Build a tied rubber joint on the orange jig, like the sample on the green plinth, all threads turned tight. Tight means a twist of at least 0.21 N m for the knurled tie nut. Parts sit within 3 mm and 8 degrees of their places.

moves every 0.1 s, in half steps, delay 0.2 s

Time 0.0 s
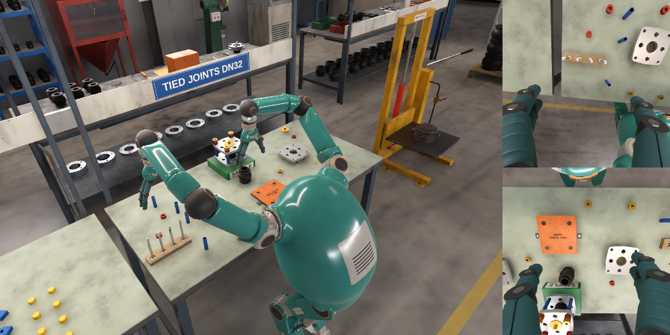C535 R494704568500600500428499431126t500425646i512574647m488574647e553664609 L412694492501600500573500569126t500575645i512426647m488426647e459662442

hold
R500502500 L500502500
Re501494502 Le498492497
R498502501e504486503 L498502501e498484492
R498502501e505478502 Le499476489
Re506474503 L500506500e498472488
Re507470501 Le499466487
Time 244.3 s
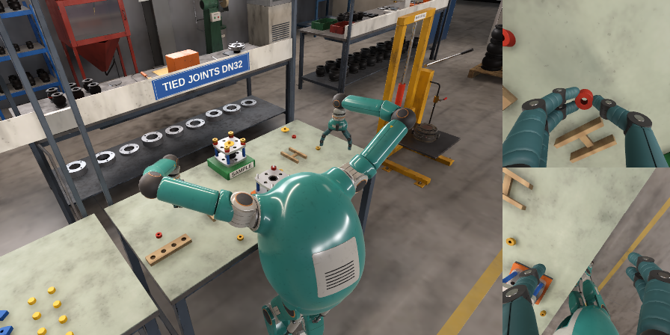C535 R598721616500600500596500473121t500430645i512568646m488568647e651662563 L409758559500600500499500600017t500516644i512483645m488483646e409677488

L619468533499532498500t500483492i500514494m500515494
L619470533499534498500t500484493i500514495m500514495
L619470533500534500500i500513495
L619470533500532500500e538478568
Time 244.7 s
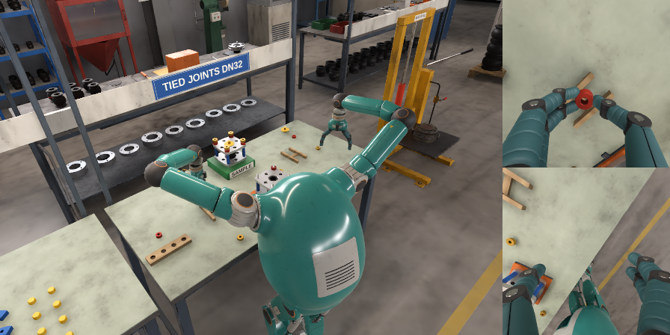C535 R598721616500600500596500473121t500430645i512568646m488568647e651662563 L434752566500600500524500597017t500516644i512483645m488483646e413672498

L619470533501532497500e546474571
L619470533501532497500e553476571
L617468534499534498500
L616470532500534500500
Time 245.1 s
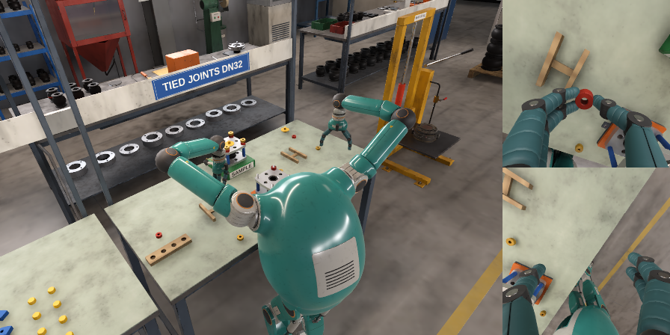C535 R598721616500600500596500473121t500430645i512568646m488568647e651662563 L460745573500600500547500588017t500517644i512483645m488483646e421667513

L616468532502532499500
L610476528499530498500
L600484527499528498500t500485494e569492553
L572492519502520499500
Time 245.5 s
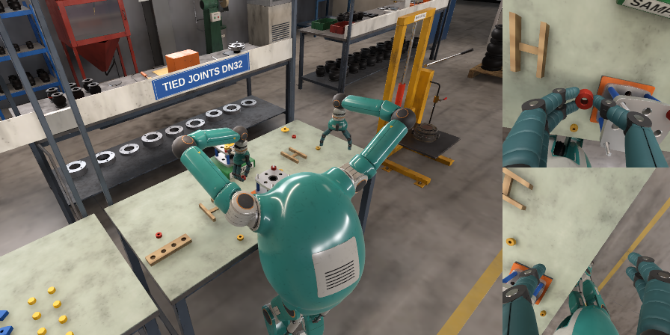C535 R598721616500600500596500473121t500430645i512568646m488568647e651662563 L485738580500600500568500574017t500517644i512483645m488483646e434664528

L544498512502512499500
L522502506502506499500i500512496m500513495
L511502503500504500500
Lt500485494
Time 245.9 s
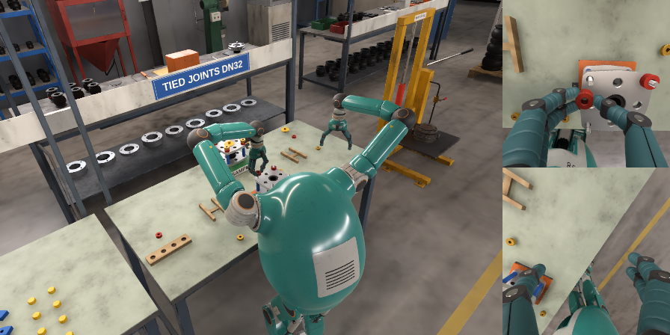C535 R598721616500600500596500473121t500430645i512568646m488568647e651662563 L501736585500600500578500562017t500517644i512483645m488483646e446663537

L501500502
hold
L500500500
hold
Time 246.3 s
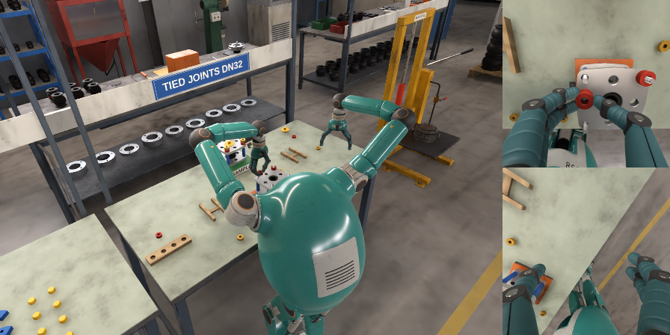C535 R598721616500600500596500473121t500430645i512568646m488568647e651662563 L503736585500600500579500561017t500517644i512483646m488483646e447663538

hold
L491506512
L480512522t500486494i500511496m500512495
L480518522
L487518514
L494518506
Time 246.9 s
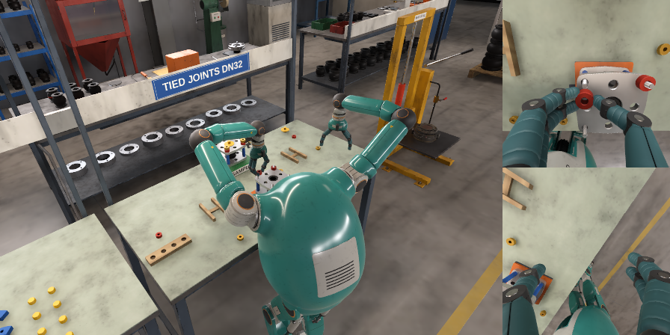C535 R598721616500600500596500473121t500430645i512568646m488568647e651662563 L501738588500600500579500561017t500517644i512483646m488483646e447665539

L500516500
L502510499t500485493i500512495m500513495
hold
hold
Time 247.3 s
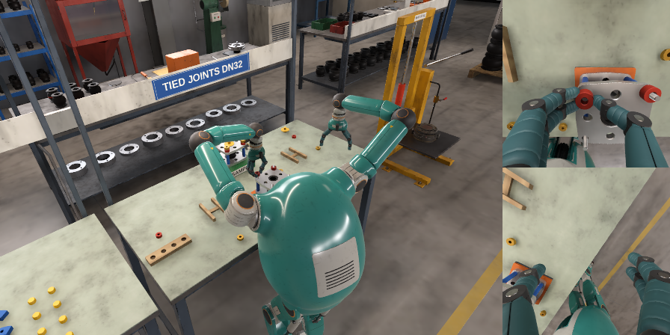C535 R598721616500600500596500473121t500430645i512568646m488568647e651662563 L499741589500600499579500561017t500517644i512483646m488483646e446667540

L500510500t500483493i500513495m500514495
L500518500i500514495
L500520500t500482492m500515494
L500516500
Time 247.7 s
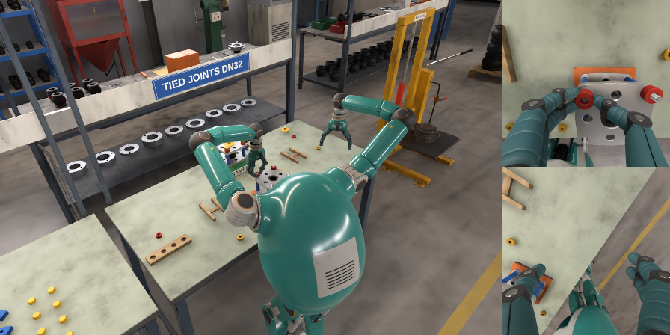C535 R598721616500600500596500473121t500430645i512568646m488568647e651662563 L499743589500600500579500561018t500517644i512482645m488483646e446668540

L500510500
Lt500481491i500515494
Lt500478489i500518493m500518493
hold
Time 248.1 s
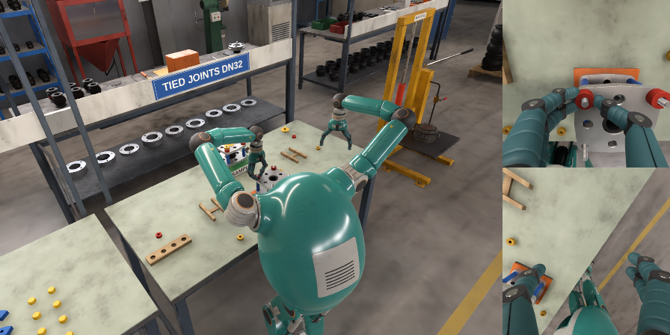C535 R598721616500600500596500473121t500430645i512568646m488568647e651662563 L499745589500600500579500561018t500518644i512482645m488483645e446669541

Lt500483493i500514495m500514495
Lt500494498i500505499m500505499
Lt500501500i500499500m500499500
Lt500502500i500498500m500498500
Lt500503500i500497500m500496500
Lt500504500i500496500m500496500
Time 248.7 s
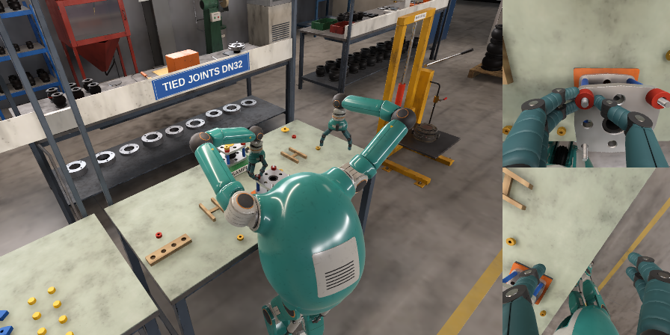C535 R598721616500600500596500473121t500430645i512568646m488568647e651662563 L499745589500600500579501561020t500519644i512482646m488482646e446669541

Lt500508501i500493501m500492501
Lt500510501m500492501
L500504500t500512502m500495501
Lt500511502
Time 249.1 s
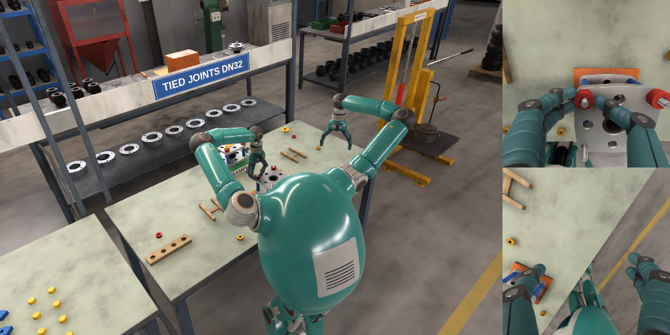C535 R598721616500600500596500473121t500430645i512568646m488568647e651662563 L499746589500600500579500561026t500520644i512477646m488478645e446669541

Lt500509502
Lt500508502
hold
Lt500506502
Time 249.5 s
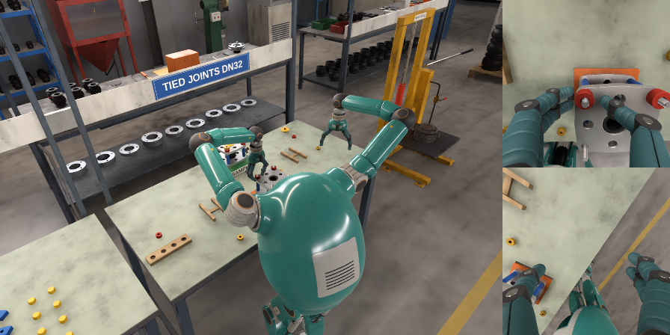C535 R598721616500600500596500473121t500430645i512568646m488568647e651662563 L499745589500600500579500561039t500529645i512473647m488473646e446669540

Lt500505502
L500502500
L500480500t500504502
L493454495500498500500t500504501i500499500m500499500
L462448477500488500500t500498499
L430462456500478500500t500496499e445470441
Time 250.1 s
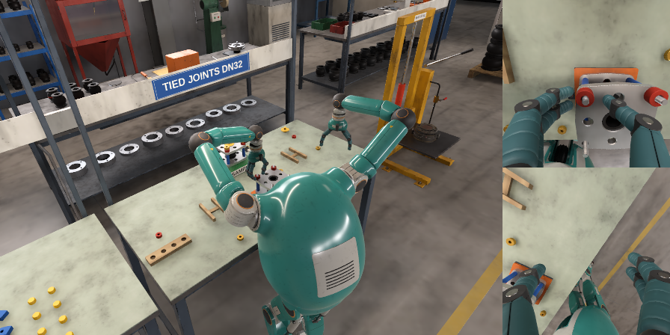C535 R598721616500600500596500473121t500430645i512568646m488568647e651662563 L499742589500600500579500561044t500534647i512473647m488473646e446669540

L409490443498472501500t500495499i500499500e432480428
L403512440498470501500e427494422
L400528439498470501500e429506421
L400530439500470500500
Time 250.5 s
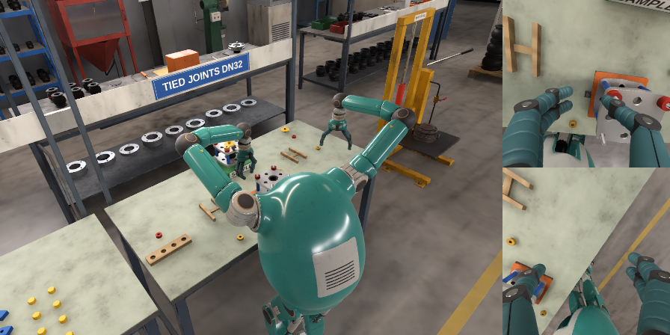C535 R598721616500600500596500473121t500430645i512568646m488568647e651662563 L484737580500600500568500573041t500530646i512472647m488472646e435663529

L402528438500470500500
L402530438498470501500
L403530440498470501500
L401530441498470501500e460522408
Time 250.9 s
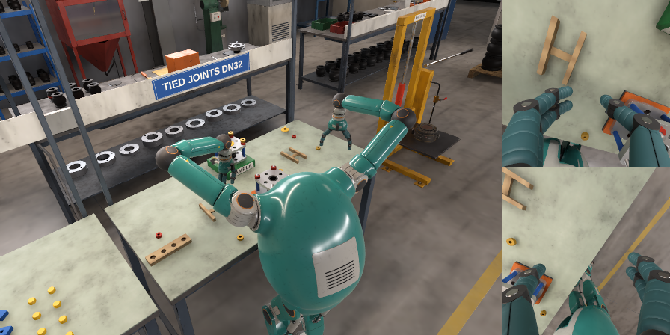C535 R598721616500600500596500473121t500430645i512568646m488568647e651662563 L462743566500600501550499587040t500529646i512472647m488472646e420666510

L402530438498470501500e470516405
L402530438500470500500
L402530438500472500500
L400528439498472501500
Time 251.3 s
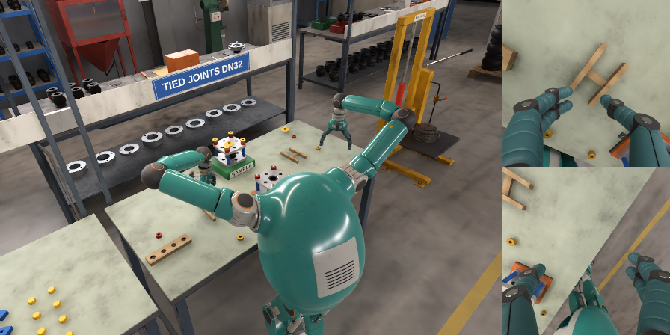C535 R598721616500600500596500473121t500430645i512568646m488568647e651662563 L441750553501600500529500596040t500529646i512472647m488472646e412670490

L400530439498470501500
L403530440499470503500
L403528440499470503500
L403528440499470503500
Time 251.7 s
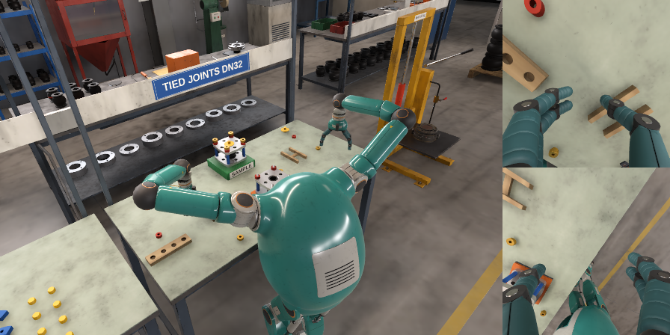C535 R598721616500600500596500473121t500430645i512568646m488568647e651663563 L420756540501600500507500600040t500529646i512472647m488472646e409676470

L409528443500472500500
L420524451500476500500
L441518464501482502500
L462512477499488503500
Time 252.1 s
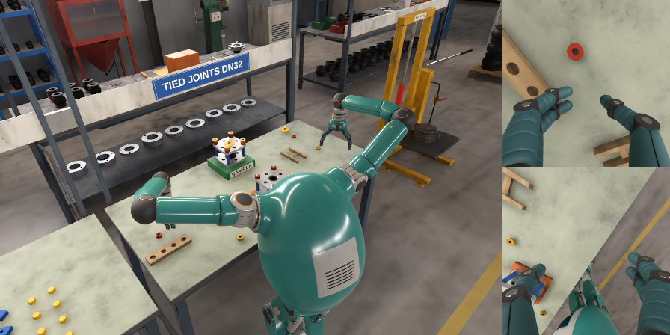C535 R598721616500600500596500473121t500430645i512568646m488568647e651663563 L400762527501600500486500599040t500529646i512472647m488472646e410680458

L481504490
L493502495500498500500
hold
hold
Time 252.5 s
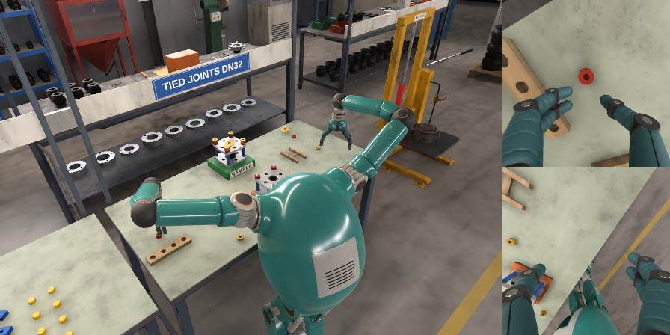C535 R598721616500600500596500473121t500430645i512568646m488568647e651663563 L393764523500600500478500598040t500529646i512472647m488472646e411681454

hold
L486512499
L470524496
L469530494
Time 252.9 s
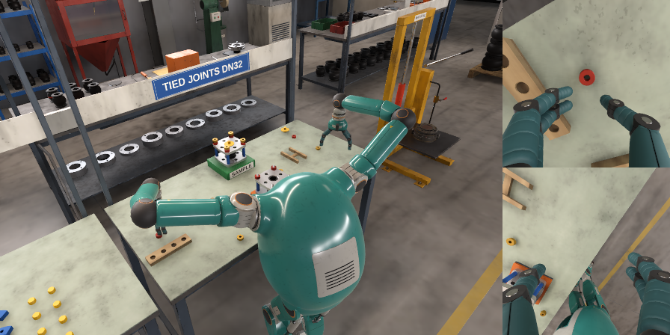C535 R598721616500600500596500473121t500430645i512568646m488568647e651663563 L392764522500600500478500598040t500529646i512472647m488472646e411681454

L477530495
L487528498
L496524497
hold
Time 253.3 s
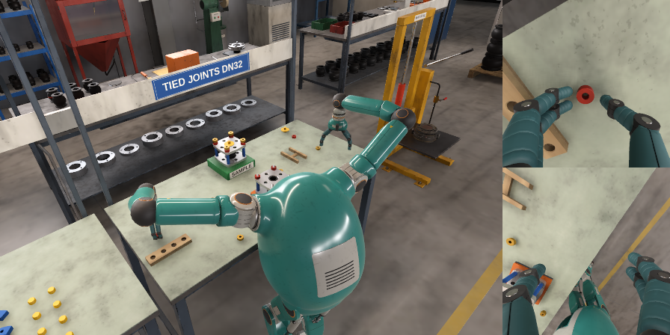C535 R598721616500600500596500473121t500430645i512568646m488568647e651663563 L386771521500600500478500598040t500529646i512472647m488472646e410682457

L500504500
Lt500491499i500508500m500508500
Lt500493498i500504499m500504499
Lt500480493i500515496m500515496
Lt500470485i500524491m500524491
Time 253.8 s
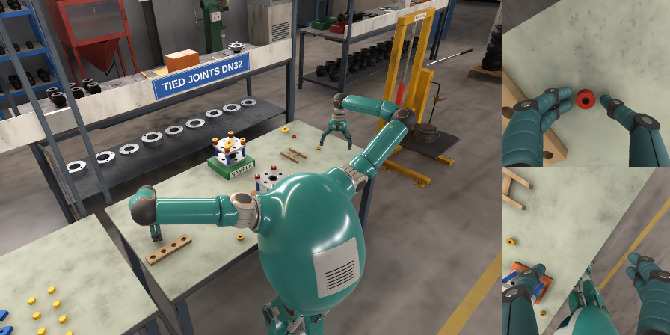C535 R598721616500600500596500473121t500430645i512568646m488568647e651663563 L386773521500600500478500598038t500528646i512473646m488473646e409682458

Lt500469484i500525490m500525490
Lt500473486i500523491m500524491
hold
Lt500475487m500524491
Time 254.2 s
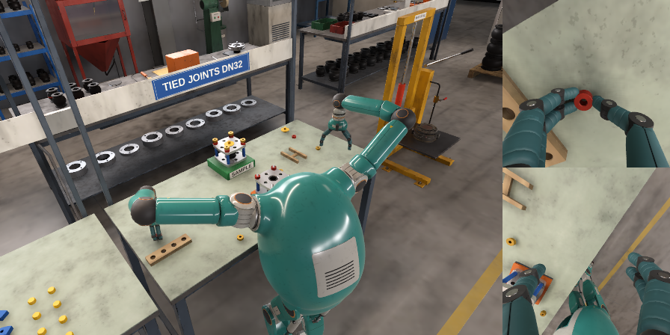C535 R598721616500600500596500473121t500430645i512568646m488568647e651663563 L386773521500600500478500598017t500515642i512482644m488481644e409682458

hold
Li500522491
hold
L505486504500502500500
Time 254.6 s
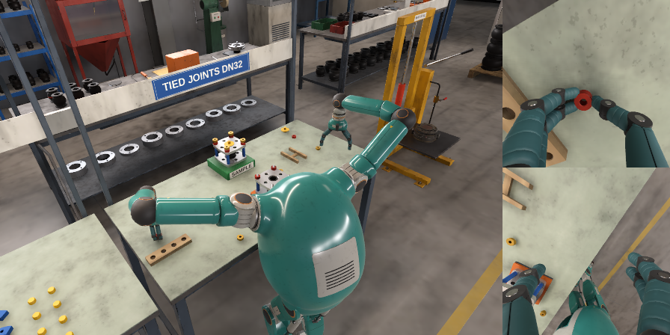C535 R598721616500600500596500473121t500430645i512568646m488568647e651663563 L386773521500600500478500598016t500515642i512482644m488482645e409682458

L512458509500506500500
L535444526500516500500
L568452549500530500500e501486518
L594464567500540500500
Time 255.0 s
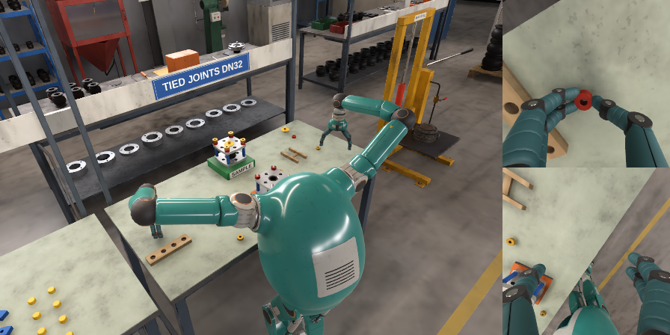C535 R598721616500600500596500473121t500430645i512568646m488568647e651663563 L387769522500600500480500598016t500515642i512483645m488482645e410682457

L604468573500544500500
L607472569499544498500
L609472565499544498500
L612472561500546500500e502474574
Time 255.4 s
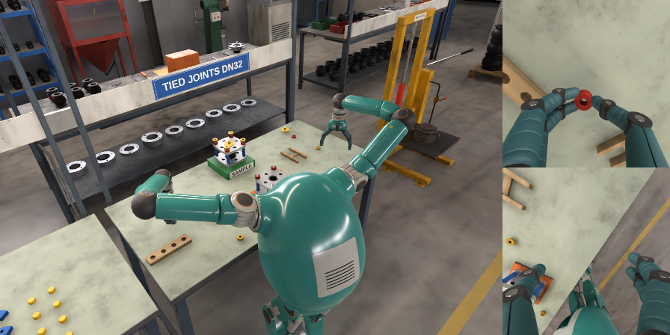C535 R598721616500600500596500473121t500430645i512568646m488568647e651663563 L405760535500600500507500600015t500515642i512483645m488482645e409679463

L613472556500546500500e509468578
Re498494497 L614470553501546497500
L617472547499546498500
L617470542502546499500
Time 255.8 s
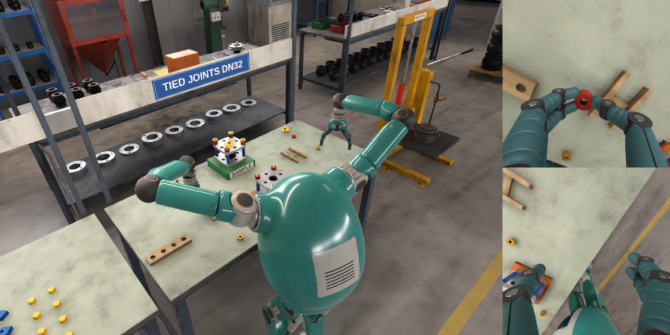C535 R598721616500600500596500473121t500430645i512568646m488568647e651662563 L429754548499600500540500592015t500515642i512483645m488482645e409673479

L621474536501546497500
L625474531499546498500
L625474527500546500500e546472587
L624476521502546499500e556472585
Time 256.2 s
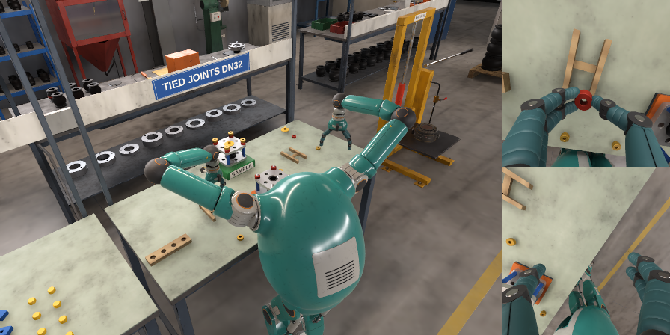C535 R598721616500600500596500473121t500430645i512568646m488568647e651662563 L454748557500600500569500572015t500515642i512483645m488482645e414668498

L625476515501546497500m500524489e561476581
L628474512501546497500e566478578
L626476508499546498500e574482576
L623476503500544500500e577484569
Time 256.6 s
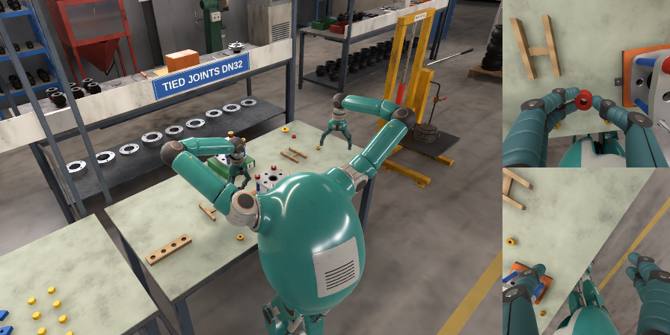C535 R598721616500600500596500473121t500430645i512568646m488568647e651662563 L481742562500600500590500544015t500515642i512483645m488482645e426662517

L615484498500540500500e575490561
L595488498501532497500e564492545
L563496497501522497500e548494528
L535500497501512497500e527498515
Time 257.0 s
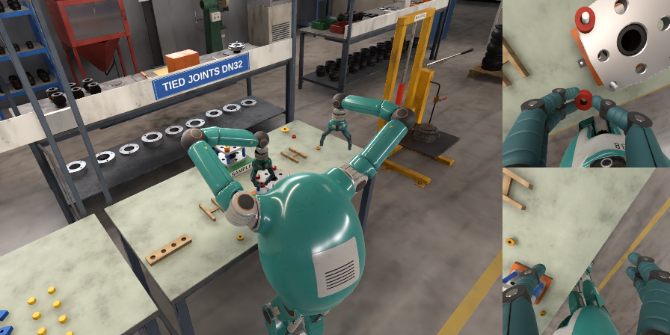C535 R598721616500600500596500473121t500430645i512568646m488568647e651662563 L508738563499600500599501513015t500515642i512483645m488482645e443659533

L517500497500506500500e511500508
L506502499500504500500
L503500501
L501498502
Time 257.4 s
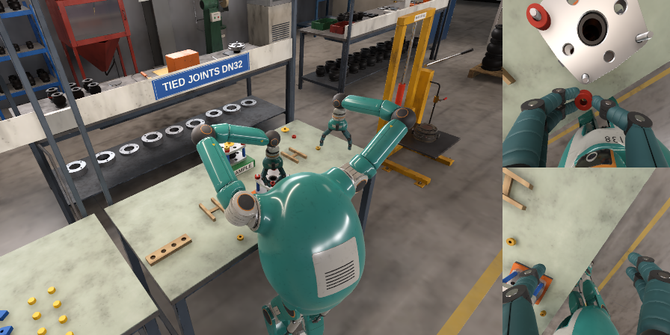C535 R598721616500600500596500473121t500430645i512568646m488568647e651662563 L517737562500600500600500502015t500515642i512483645m488482645e450658537

hold
hold
hold
L498502517
L497506531
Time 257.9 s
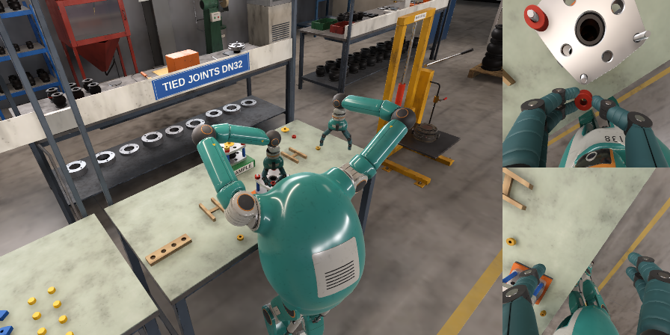C535 R598721616500600500596500473121t500430645i512568646m488568647e651662563 L518737563500600500600500501015t500515642i512483645m488482645e451659537

L497510531
L497512524
L500516512
L499516503t500476488
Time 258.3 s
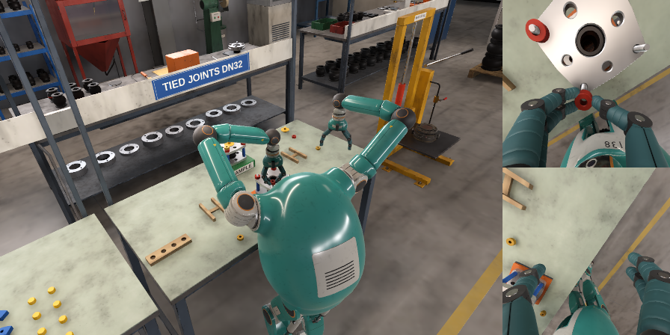C535 R598721616500600500596500473121t500430645i512568646m488568647e651662563 L517738568500600500600500501015t500515642i512483645m488482645e451661539

L500510500
hold
hold
hold
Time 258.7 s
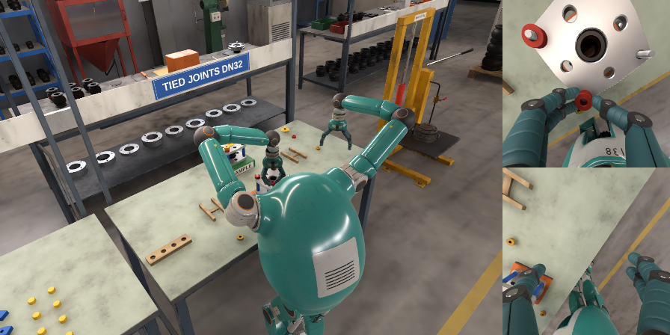C535 R598721616500600500596500473121t500430645i512568646m488568647e651662563 L517741569500600500600500501016t500515643i512483645m488482645e451662540

L500510500
L500518500
L500520500
L500518500
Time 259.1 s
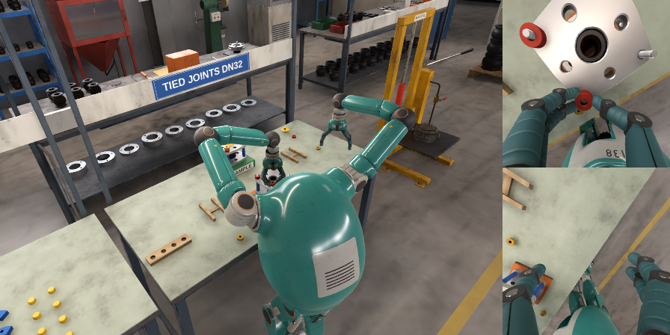C535 R598721616500600500596500473121t500430645i512568646m488568647e651662563 L517742569500600500600500501016t500515643i512483645m488482645e451663540

Lt500474486m500524489
L501504502
hold
hold
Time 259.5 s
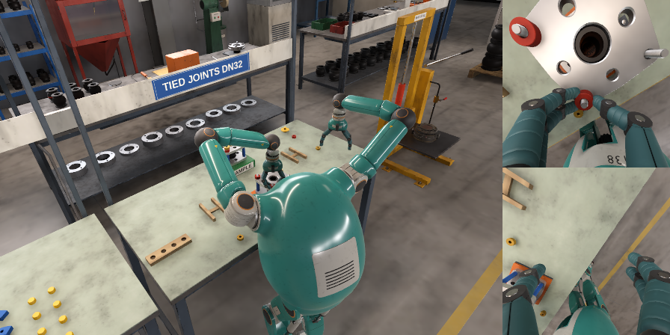C535 R598721616500600500596500473121t500430645i512568646m488568647e651662563 L517745569500600500600500501017t500516643i512483645m488482645e452665541

L500500500t500479490i500516493m500519492
Lt500493497i500506498m500507498
Lt500501500i500499500m500499500
Lt500502500i500498500m500498500
Lt500503500i500497500m500497500
Lt500503500i500496500m500497500
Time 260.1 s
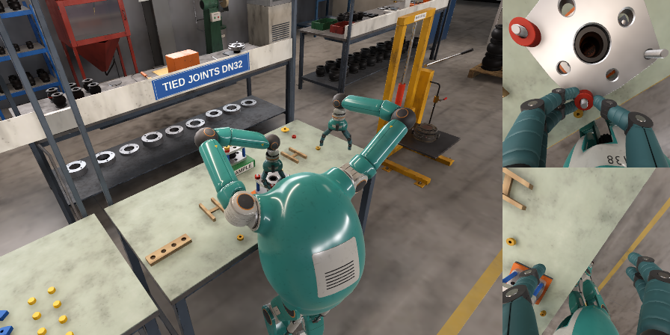C535 R598721616500600500596500473121t500430645i512568646m488568647e651662563 L517745569500600500600500501019t500518643i512482645m488481645e452665541

Lt500507501i500494501m500494501
Lt500507501
Lt500506501i500496501
Lt500503501
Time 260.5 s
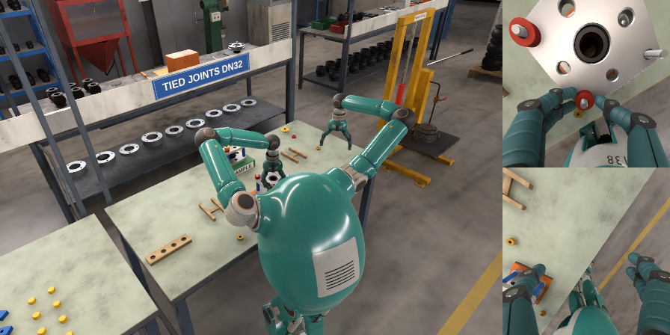C535 R598721616500600500596500473121t500430645i512568646m488568647e651662563 L517745569500600500600500501027t500522644i512478645m488477646e452665541

Lt500502501i500498501
Li500497501
hold
Li500497501
hold
L500496500i500497501
L500472500
L498448501i500499500
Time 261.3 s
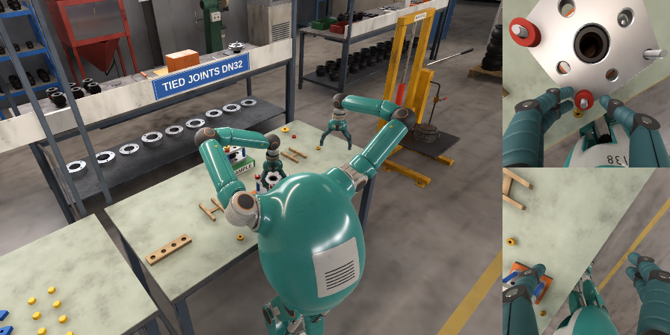C535 R598721616500600500596500473121t500430645i512568646m488568647e651662563 L517745569500600500600500501037t500528645i512474646m488473646e452664541

L498442501i500501499e499472482
L500454500e501476486
L502474499i500501500e500486491
L500492500e499498498
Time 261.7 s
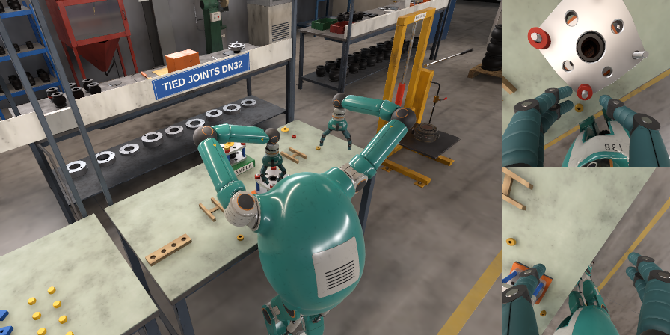C535 R598721616500600500596500473121t500430645i512568646m488568647e651662563 L517737569500600500600500501038t500528645i512472647m488473646e451661539

hold
hold
hold
B502497496
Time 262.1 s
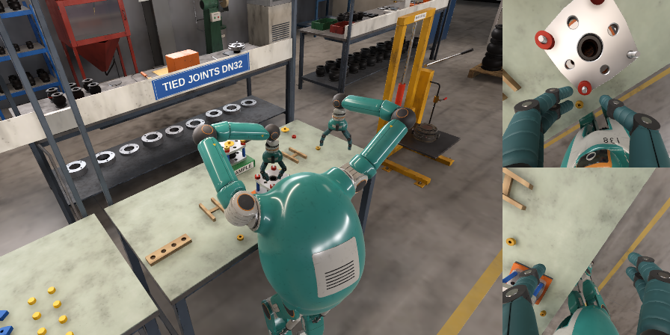C535 R598721616500600500596500473121t500430645i512568646m488568647e651662563 L517733569500600500600500501038t500528645i512473647m488473646e451659538

B505492488
B509486479
B512481471
B515476464
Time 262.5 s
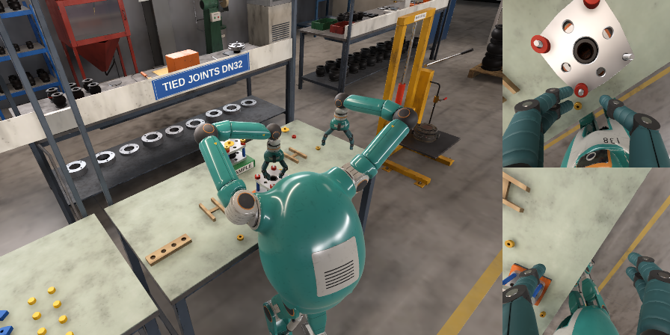C535 R602721617500600500596500471121t500430645i512568646m488568647e653662563 L520733571500600500600500498038t500528645i512473647m488473646e453659541

B518471458
B520467452
B521465448
B522464446
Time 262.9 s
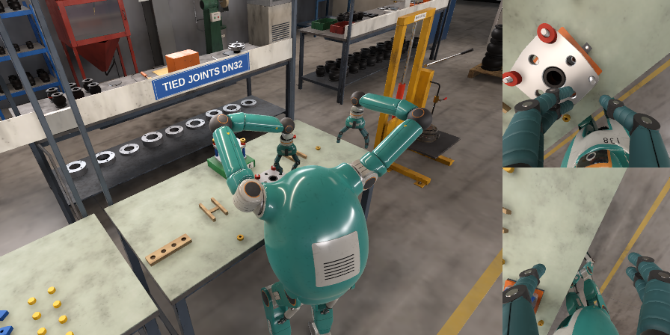C535 R623721620500600500592500461121t500430645i512568646m488568647e666662561 L537733585500600500599500487038t500528645i512473647m488473646e465659560

B522463445
B522462445
B522463446
B521466449
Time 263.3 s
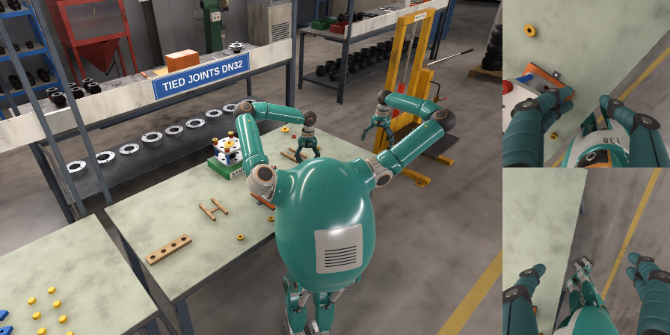C535 R655721621500600500584500446121t500430645i512568646m488568647e687662556 L564733600500600500596500471038t500528645i512473647m488473646e488659587

B519469453
B517473459
B514477465
B511482473
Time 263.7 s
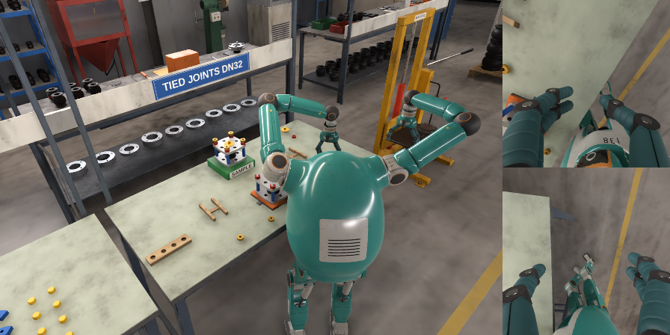C535 R683721617500600500575500434121t500430645i512568646m488568647e706662547 L590733610500600500590500457038t500528645i512473647m488473646e514659609

B508487481
B505493490
L497498499 B504497494
B509496488
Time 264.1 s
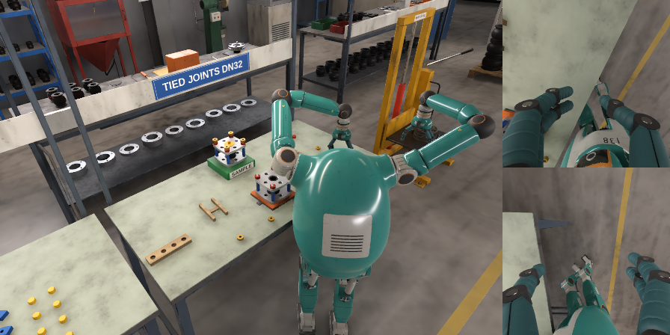C535 R697721614500600500570500429121t500430645i512568646m488568647e715662542 L604733613499600500587500450038t500528645i512473647m488473646e530659619

B518490474
B529484459
B539478446
B546474437
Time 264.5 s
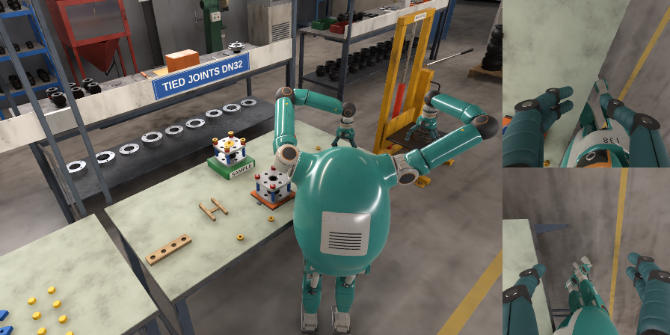C535 R704721612501600500566500425121t500430645i512568646m488568647e718662540 L610733617500600500584500446038t500528645i512473647m488473646e537659625

B549471430
B551470427
B551470427
B549471431
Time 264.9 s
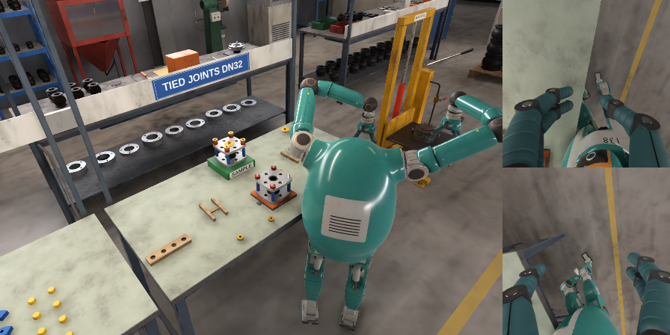C535 R732721607500600500550500414121t500430645i512568646m488568647e731662533 L641733630500600500572500430038t500528645i512473647m488473646e567659650

B544474437
B537479446
B528484458
B519489473
